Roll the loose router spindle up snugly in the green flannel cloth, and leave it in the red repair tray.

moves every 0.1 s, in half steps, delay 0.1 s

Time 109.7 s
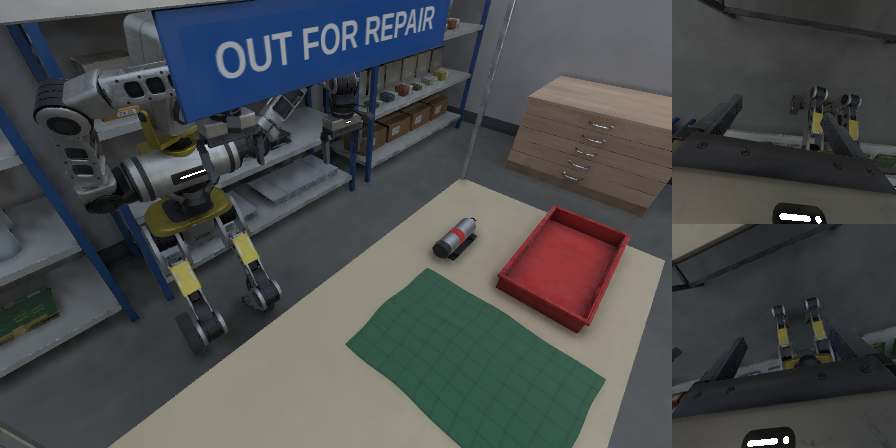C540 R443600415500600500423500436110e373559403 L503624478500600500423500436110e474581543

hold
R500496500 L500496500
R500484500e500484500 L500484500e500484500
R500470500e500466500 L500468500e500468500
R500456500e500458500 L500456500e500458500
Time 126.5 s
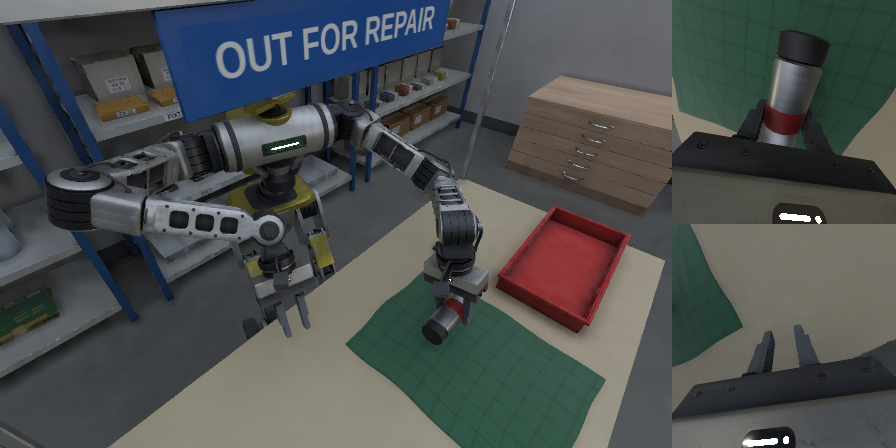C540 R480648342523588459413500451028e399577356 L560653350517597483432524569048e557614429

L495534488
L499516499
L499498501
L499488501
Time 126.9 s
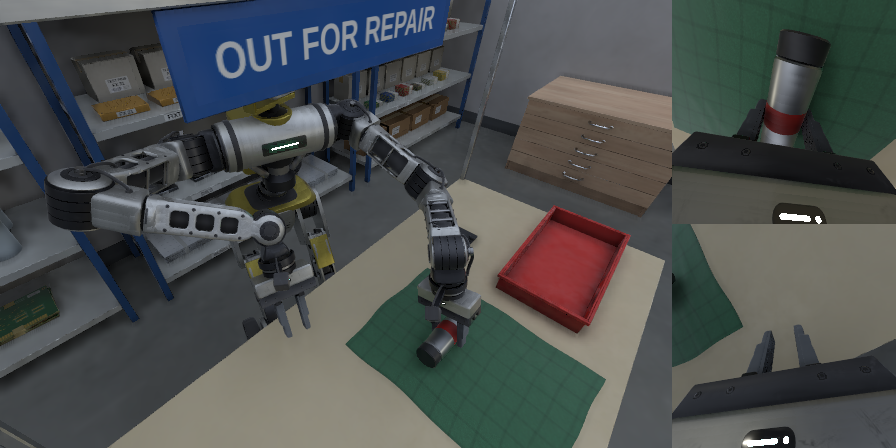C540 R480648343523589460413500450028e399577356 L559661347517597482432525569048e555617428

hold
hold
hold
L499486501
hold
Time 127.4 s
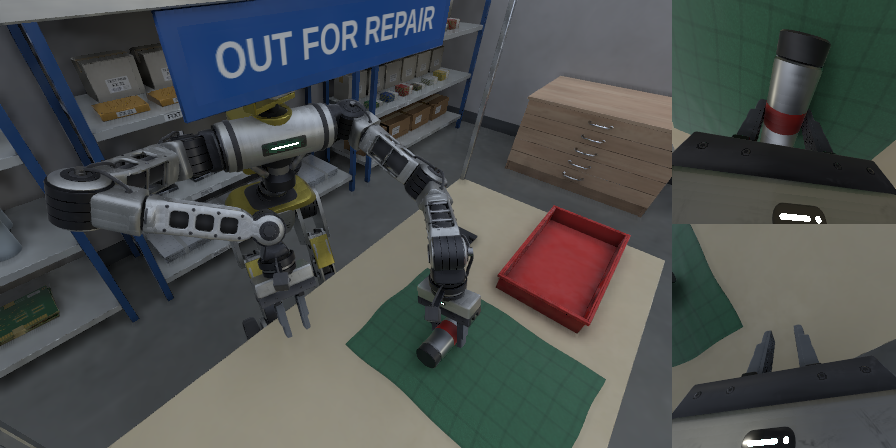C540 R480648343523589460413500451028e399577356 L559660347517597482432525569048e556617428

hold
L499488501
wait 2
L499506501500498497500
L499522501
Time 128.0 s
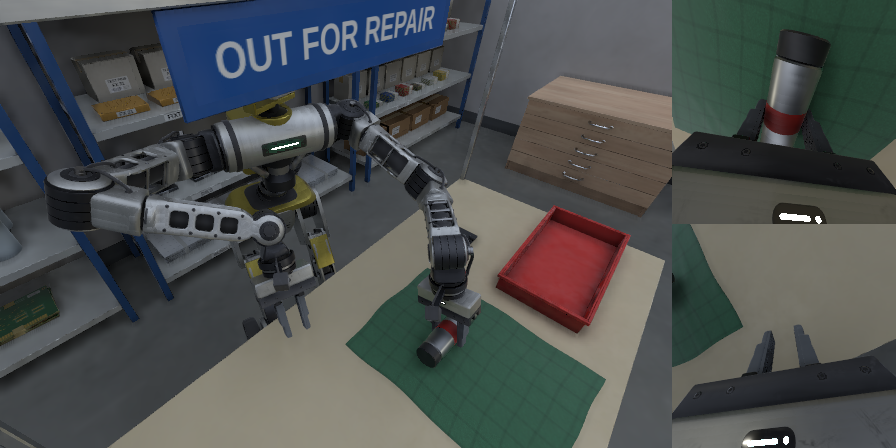C540 R480648343523588459413500451028e399577356 L559661347518597482432526569048e555617428

L497524503499500499500
L499510501
hold
L499496501
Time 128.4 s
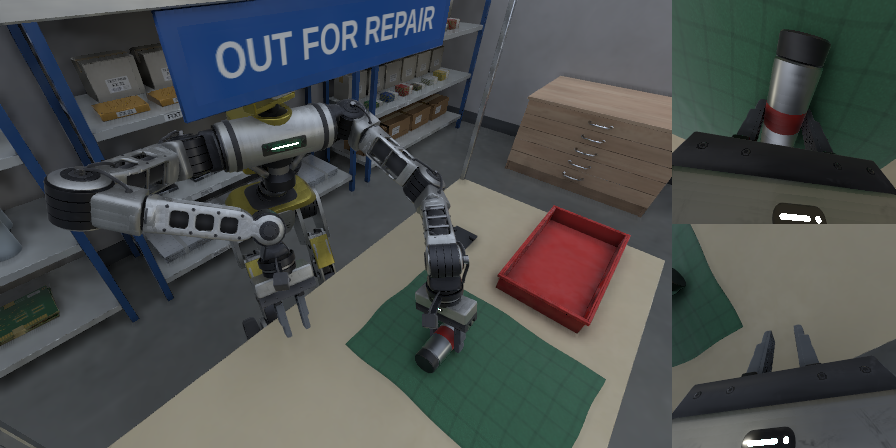C540 R480648343523588459413500451028e399577356 L559665347518597481432526569048e555620429

hold
hold
L499490501
hold
hold
hold
L499490501
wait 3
L500498500500500500512
L500500500
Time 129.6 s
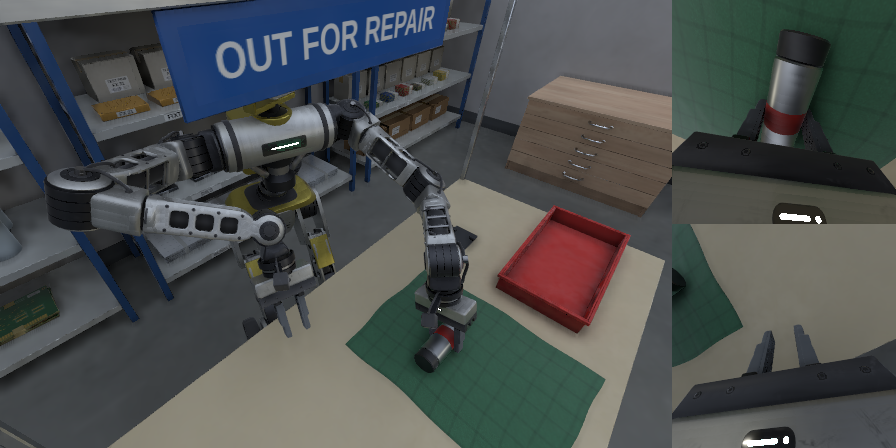C540 R480648343523588459413500451028e399577356 L559665347518597481432526569048e555619429

L499504501
L500510503
L500500503
L495478507
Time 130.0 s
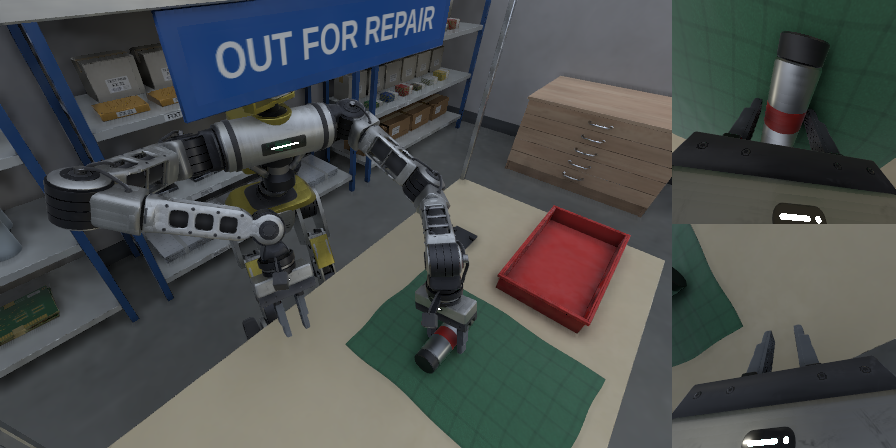C540 R480648343523588459413500451028e399577356 L558665347518596481432526569059e555619429

L491454511500498500500
L486438518499494501500
L480440523496486504500
L475458533487468509500
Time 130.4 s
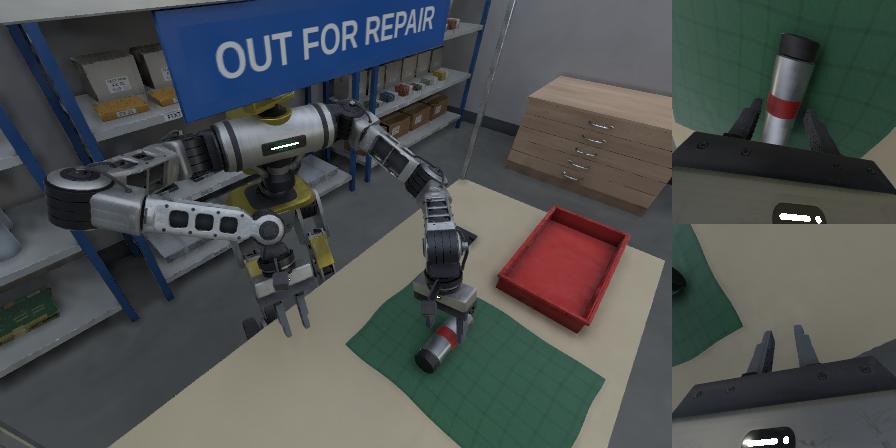C540 R480648343523588459413500451028e399577356 L556655350518596481430527566060e558617430

L472478541481452514500
L472492546479444516500
L472498546478442517500
L472500544478442517500
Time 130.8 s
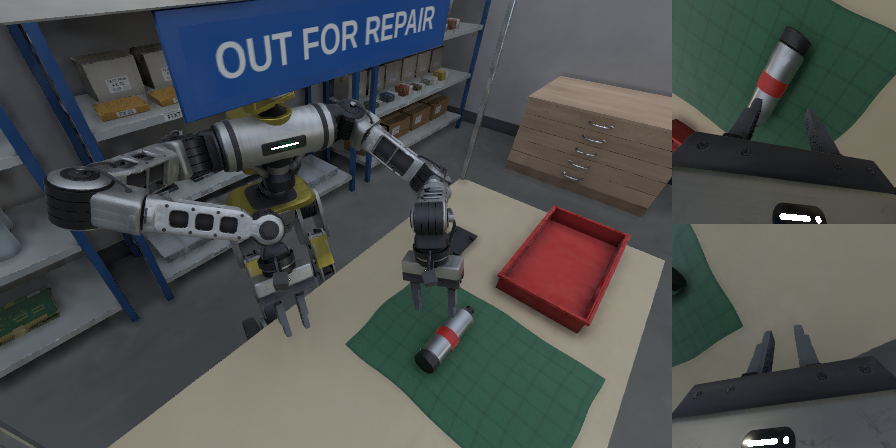C540 R480648343523588459413500450028e399577356 L550650359517595473409526533060e562624439

L472498544479442519500
L472496544479442519500
L473496545479442516500e502528530
L475496544479444516500e515506529
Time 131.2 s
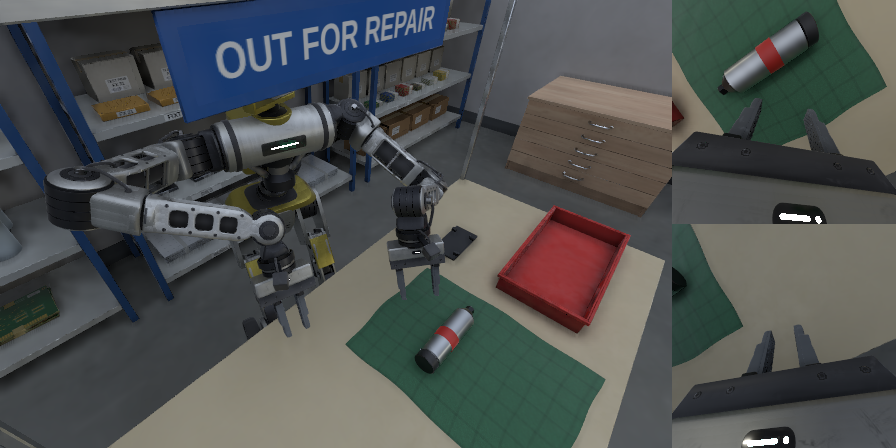C540 R480648343523588459413500450028e399577356 L544649368519592464402515487060e563632446

L476498540481450514500e521492527
L483498532484460512500e512498519
L487498522490472509500e506498510
L494500511497486505500e505496503
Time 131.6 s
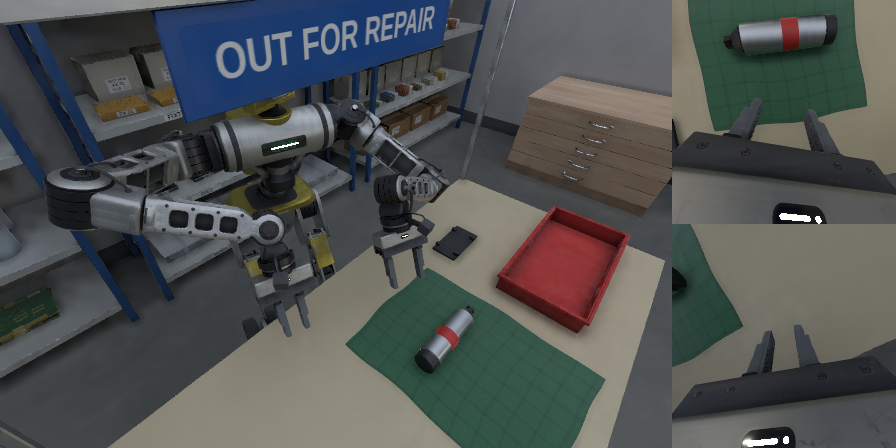C540 R480648343523588459413500451028e399577356 L539648376523588459411502454060e566631451

hold
L500500500500500500500
hold
B500500502
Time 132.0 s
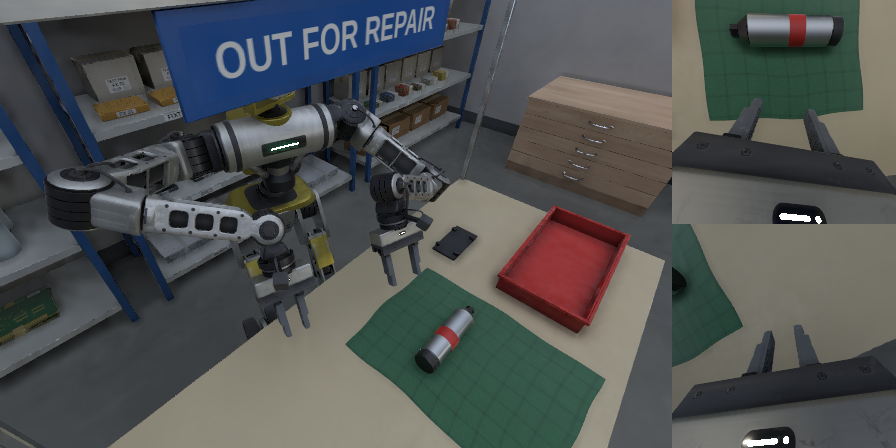C540 R480648343523588459413500450028e399577356 L539648377524588459413500450060e566631451

B500500512
B500500529
R503500500500498500500 L501500501 B500500546
L501500501500498500500 B500500557
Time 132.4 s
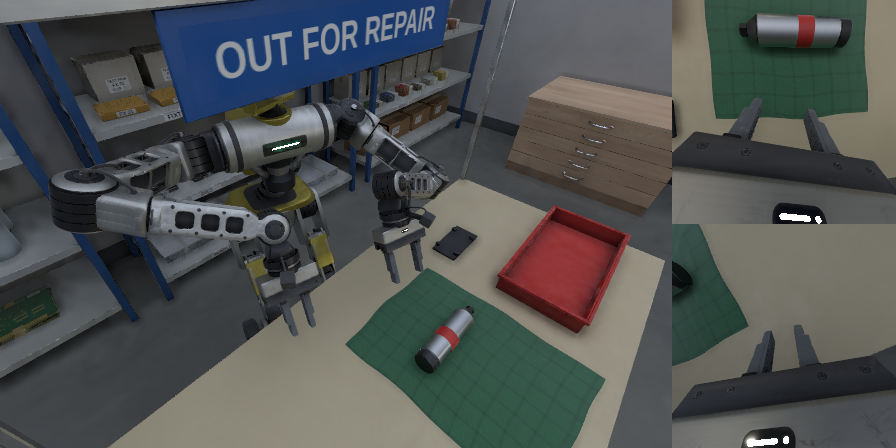C540 R487648344526588461416500445028e408577352 L544648382526588461416500445060e567631460

R501500501 L501500501 B500500559
B500500554
B500500541
B500500523
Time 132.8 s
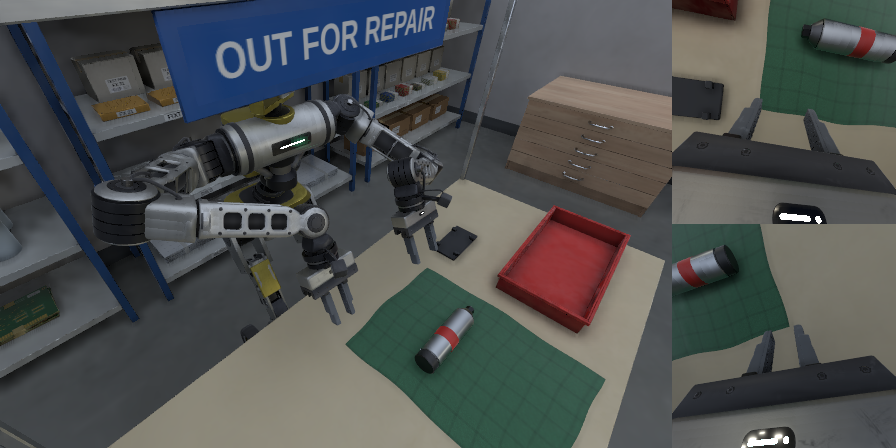C540 R507648352532588466427500432028e427577346 L557648399533588466427500431060e566631478

R499500499
R497500497 L497500497
hold
hold
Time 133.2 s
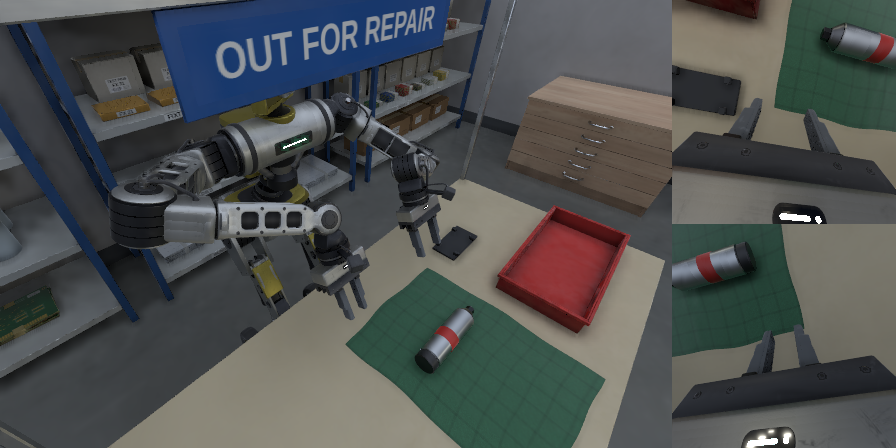C540 R509648353533588467429500430028e428577346 L558648401533588467429500430060e566631479

hold
R503520489 L503520489500500500469
R506542476500502500500 L508542479500502500500
R506560473 L508558476
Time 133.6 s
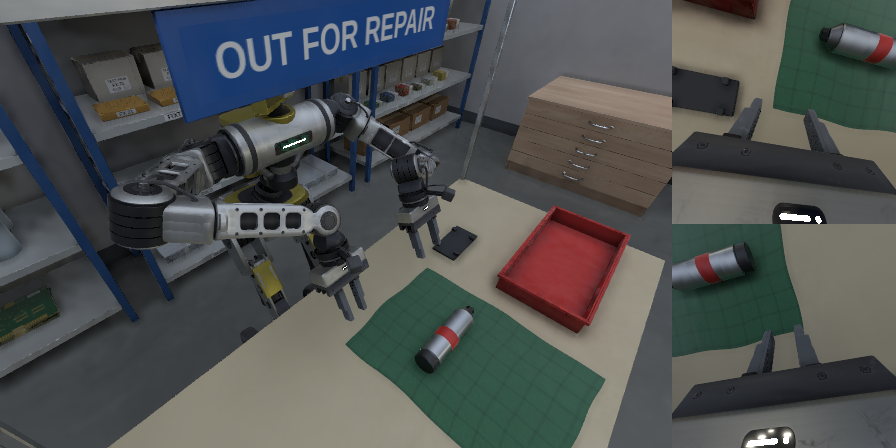C540 R510651351533588467429500430028e429579345 L558651400533588467429500430036e565633479

R507566478 L507564481
R504560486 L503558489
R500550494 L500548497
R500532500 L500530500
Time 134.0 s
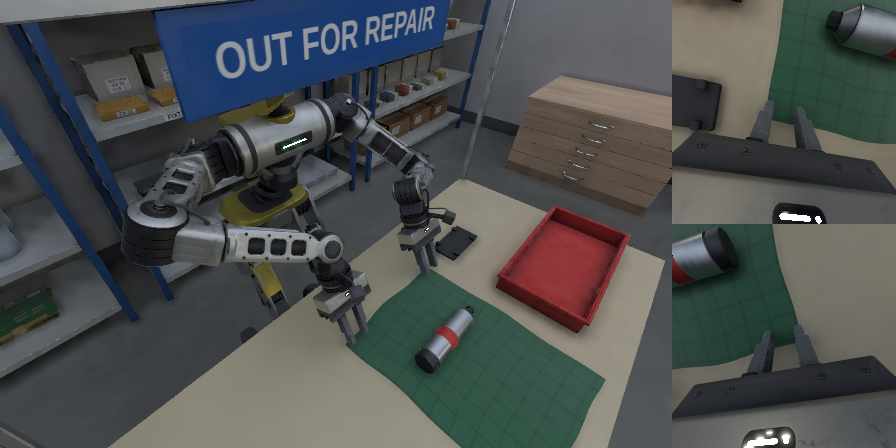C540 R511664347532589466428500430028e431586344 L560664396533588467428500430029e563637481

R500520500 L500518500
R500510500 L500510500
hold
hold
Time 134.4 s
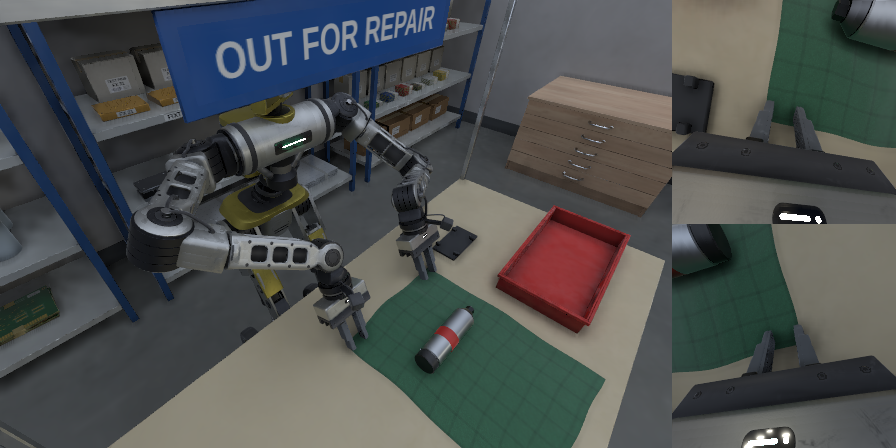C540 R511667347533588466428500430028e432587344 L560666396534588466428500430029e562638481

R501508501501500501490 L497508500501502501490
R504508504501500501490 L495506497501502501490
R504506504501500501490 L493506495501500501490
R503506503500500500491 L496506496501500501491
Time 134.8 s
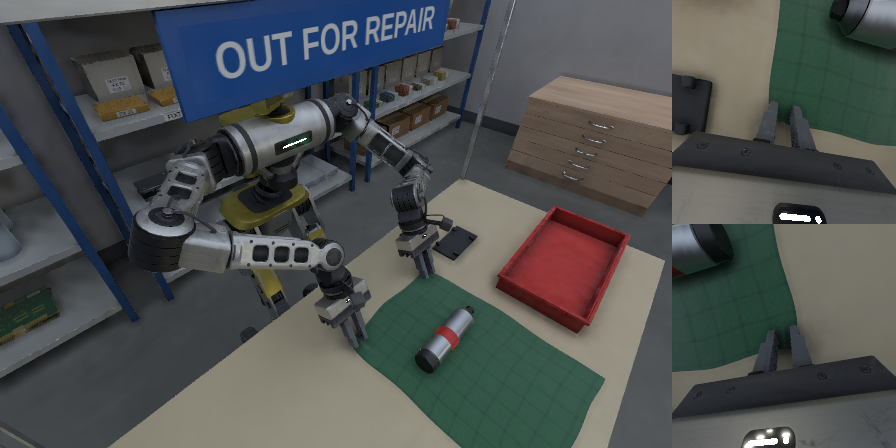C540 R512667348533588466428500430014e432588344 L559666396533588466428500431017e562638480

R503506503500500500493 L497506497501500501491
L499506499501500501495
R499506501501502501495
hold
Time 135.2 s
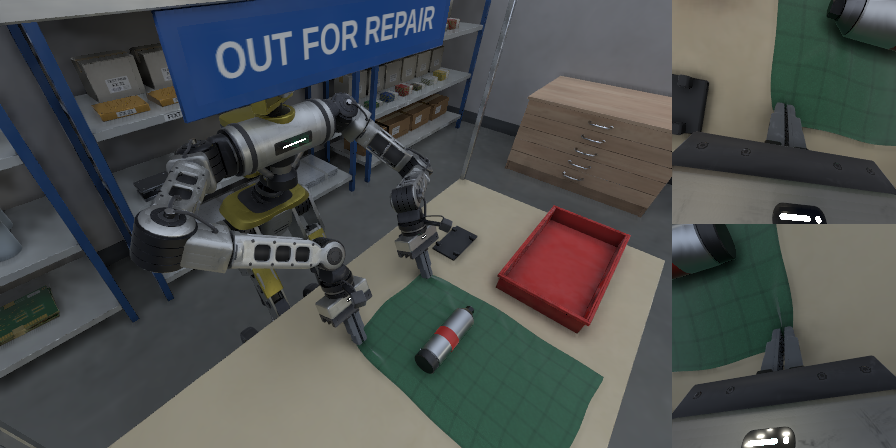C540 R512667348533588466428500431002e433588344 L559666395533588466428500431002e562638480

hold
R503480497 L504478496
R509450492 L509448492
R518422481e495454507 L517420483
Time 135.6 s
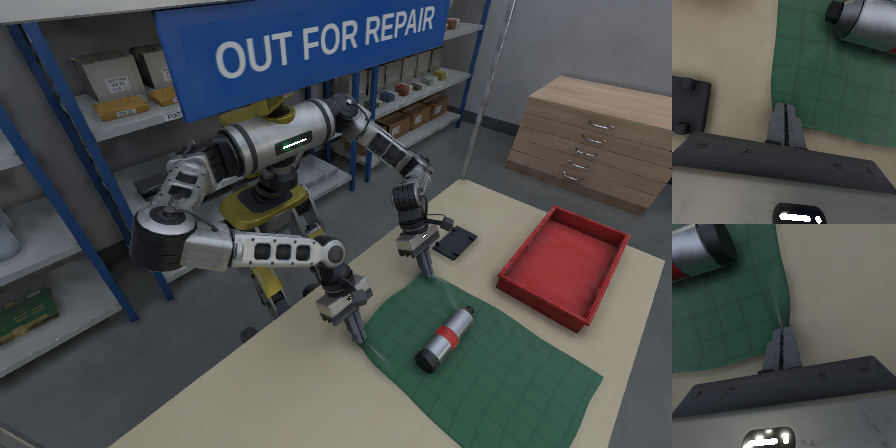C540 R513662348533588466428500431002e432585345 L560661394533588466428500431002e563636478

R524414473 L526410475
R535416464 L536414462
R544426456 L545424455
R551440446 L553436445
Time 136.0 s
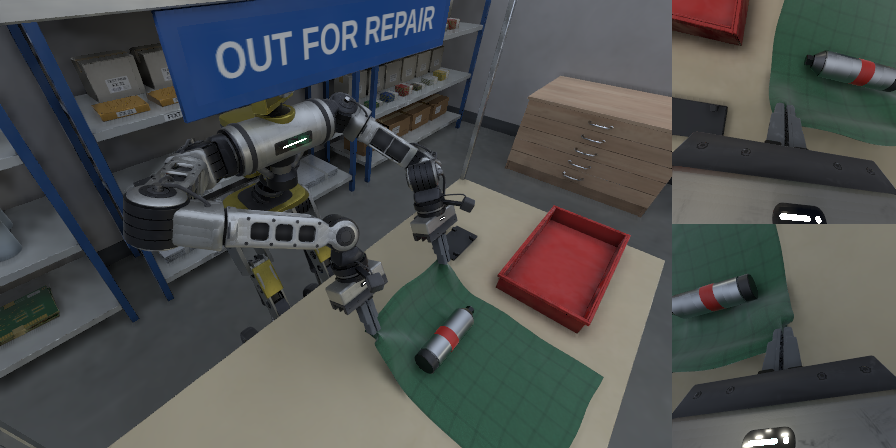C540 R520644340533588466428500431002e434577347 L567643387532588466428500431002e565626468

R559454440 L559450440e500448452
R564472433 L564468433e494450451
R565490432 L568486429
R565512432 L568510429
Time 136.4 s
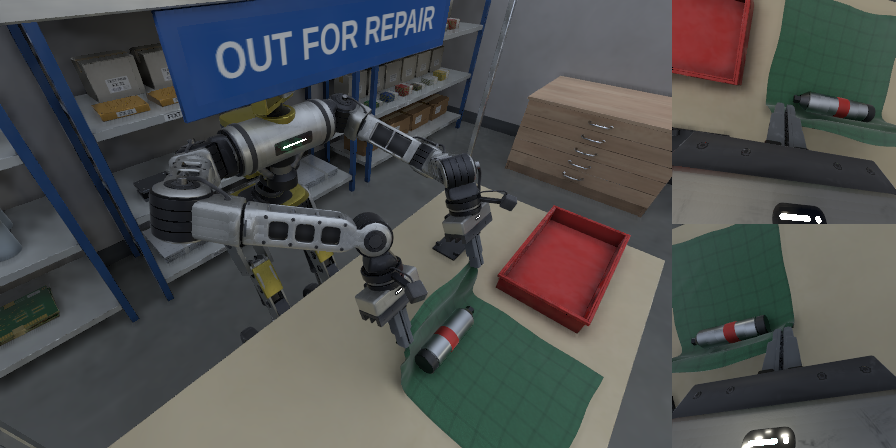C540 R534637326532589467428500431002e445578349 L581635372532589467428500431002e563615457

R562532434 L566530433
R556552442 L559552440
R544570453 L548568449
R526578472 L530580468
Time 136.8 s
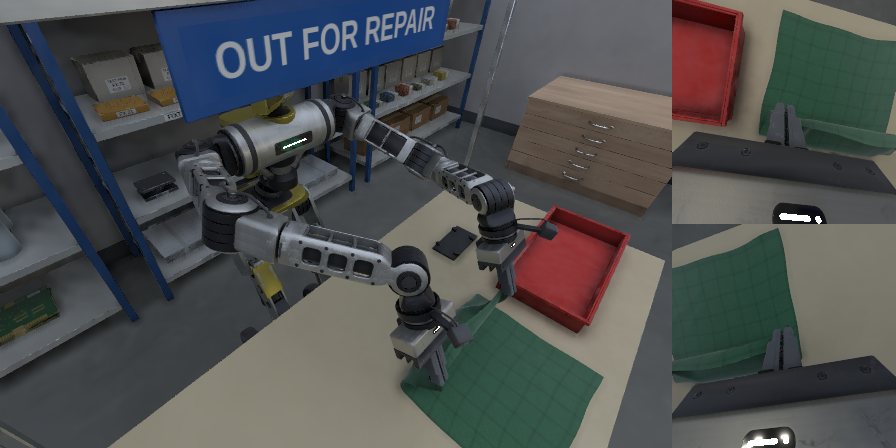C540 R546647314532589467428500431002e460589354 L593645359532589467428500431002e556611445

R509578489 L515582487
R496566504 L500574503
R488554513 L489558512
R479540519 L480542520
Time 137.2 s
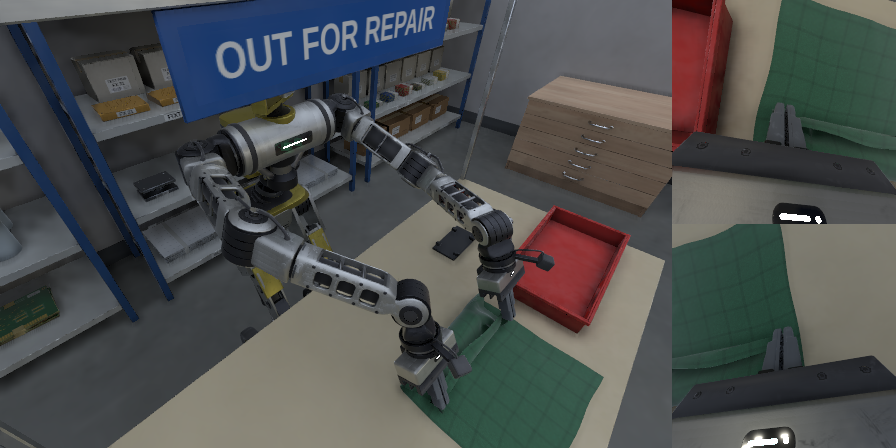C540 R546662314533588466428500431002e461597355 L594661359532588466428500431002e554618446

R476528524 L477532526
R474516525 L476522527
R473510524 L476514527e516522534
R473508524e477484489 L476508527
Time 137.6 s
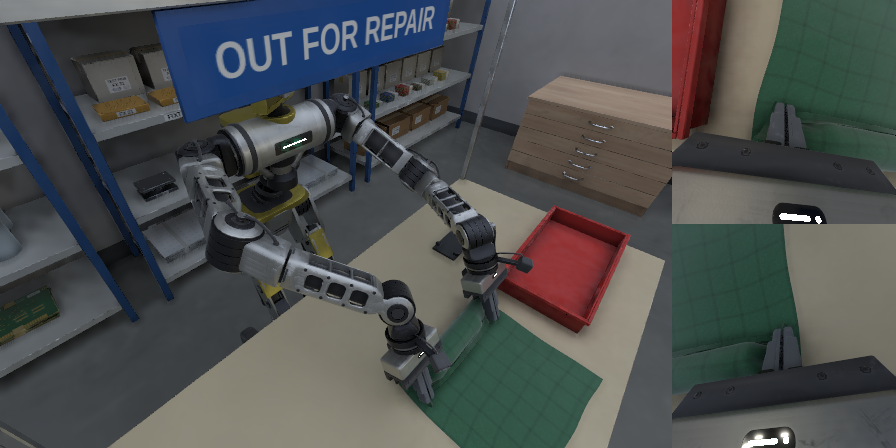C540 R541666319533588466428501431002e455595351 L588665364533588466428500431002e557625453

R472506525e478480490 L476504530
R466504531 L472502535
R458504537 L468504539
R454506541 L465504545
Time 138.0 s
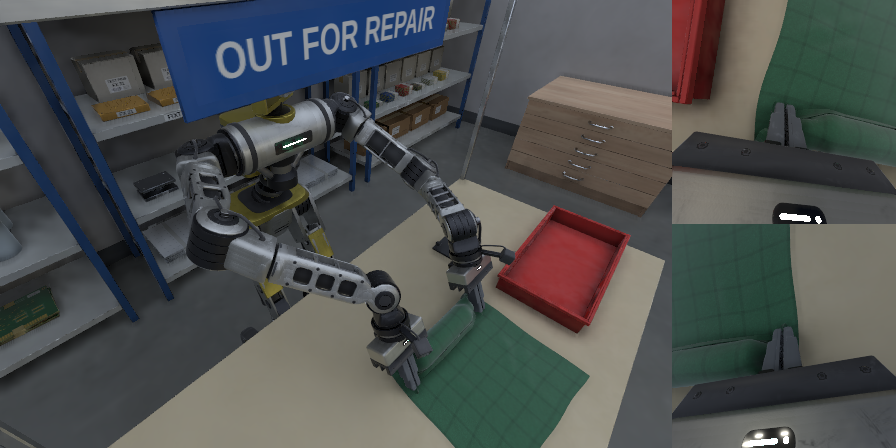C540 R535666326534588466428501431002e449591349 L582666371533588465428499431002e560629461

R452504540 L462504547
R452504540 L460504549
R452504540 L460504549
R452504540 L462504550
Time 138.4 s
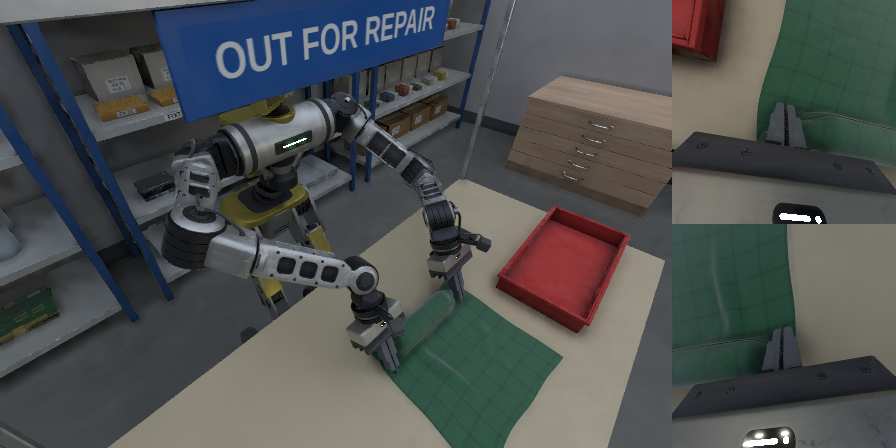C540 R526665336534588466428501431002e441588346 L572665380533588465428499431002e561634469

R452504540 L462504550
R452504540 L460504549
R454504541 L460502549e505508530
R452504542 L460504549e505506530
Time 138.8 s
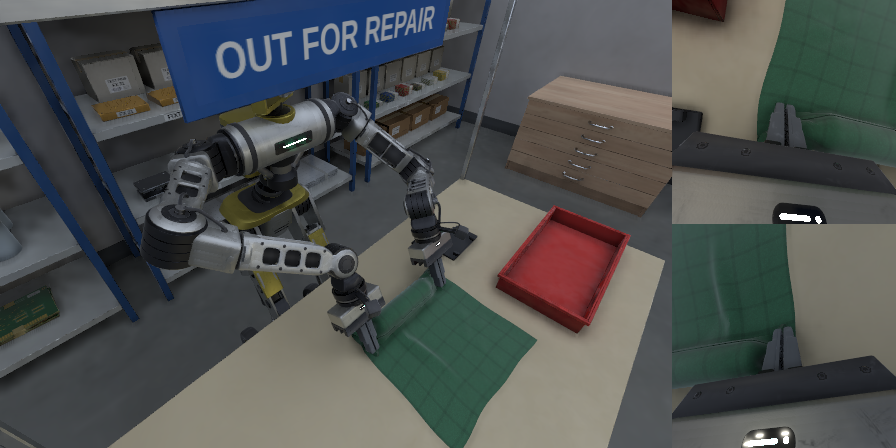C540 R517665345534588466428501431002e435587345 L563665390533588465428499431003e562637477

R452504540 L460504549
R457504536 L462504544
R463504530e490494501 L471504539
R475504517 L484504525
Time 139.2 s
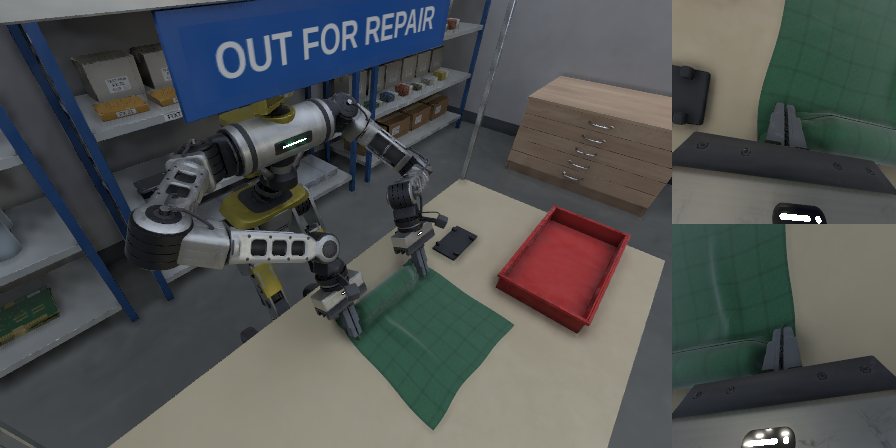C540 R508665354534588466428501431002e431586344 L555665399532588465428499431003e562639482

hold
hold
hold
R500500500500500500500 L500500500500500500500
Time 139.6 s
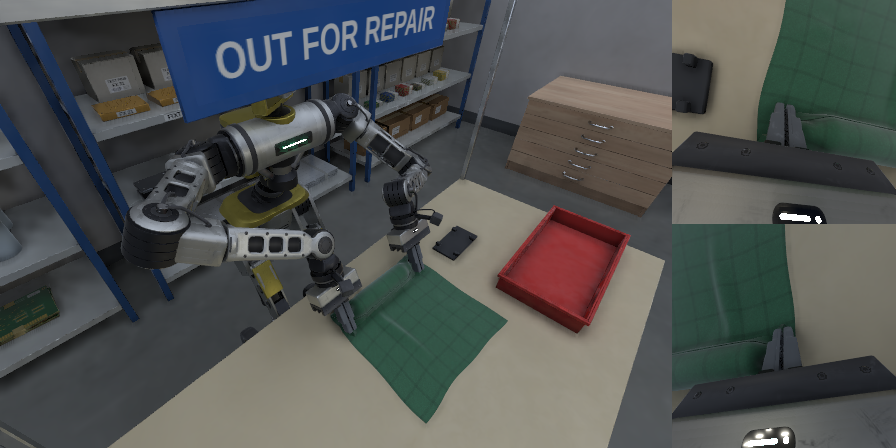C540 R507665355534588466428501431002e430585345 L554665400532588465428499431002e562639483

hold
hold
hold
R500500500500500500500 L500500500500500500500
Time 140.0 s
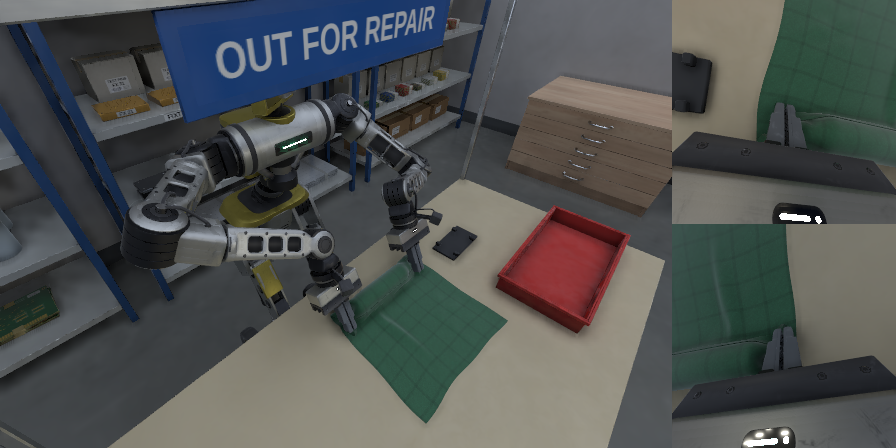C540 R507665355534588467428502431002e430585344 L554665400532588465428499431002e562639483

hold
hold
hold
R499502499499500501516 L501502501500500500516
